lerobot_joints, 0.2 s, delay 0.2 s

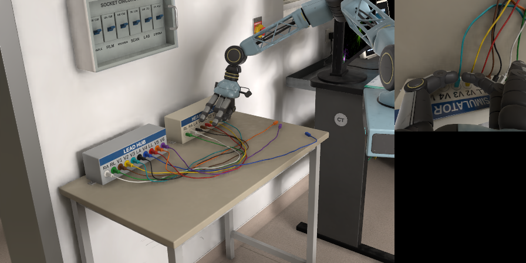R joints 72 73 59 88 -54 49 -76, 717 -384 42, 20 23 -95, 27 92 28, 5, tips 0 -16 158, 30 115 165, 0 12 159, -30 115 165. Torso joints 571. Base. Camera 260 1490 799, 27 -88 -38, -96 -27 -6
{"j1.pos": 71.8, "j2.pos": 73.3, "j3.pos": 59.2, "j4.pos": 87.6, "j5.pos": -53.8, "j6.pos": 49.3, "j7.pos": -75.5, "grip.pos": 3, "thumb_x.pos": 0.0, "thumb_y.pos": -16.2, "thumb_z.pos": 157.9, "index_x.pos": 30.3, "index_y.pos": 115.3, "index_z.pos": 165.1, "middle_x.pos": 0.0, "middle_y.pos": 12.3, "middle_z.pos": 158.9, "ring_x.pos": -30.3, "ring_y.pos": 114.9, "ring_z.pos": 164.8, "t1.pos": 571.1, "forward.pos": 0.0, "left.pos": 0.0, "turn_left.pos": 0.0}

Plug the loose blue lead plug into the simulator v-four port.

{"j1.pos": 76.1, "j2.pos": 68.2, "j3.pos": 59.4, "j4.pos": 95.8, "j5.pos": -54.6, "j6.pos": 46.9, "j7.pos": -69.2, "grip.pos": 10, "thumb_x.pos": 0.0, "thumb_y.pos": -19.9, "thumb_z.pos": 157.3, "index_x.pos": 30.3, "index_y.pos": 120.6, "index_z.pos": 160.4, "middle_x.pos": 0.0, "middle_y.pos": 18.3, "middle_z.pos": 159.9, "ring_x.pos": -30.3, "ring_y.pos": 124.9, "ring_z.pos": 156.8, "t1.pos": 570.9, "forward.pos": 0.2, "left.pos": 0.0, "turn_left.pos": 0.0}
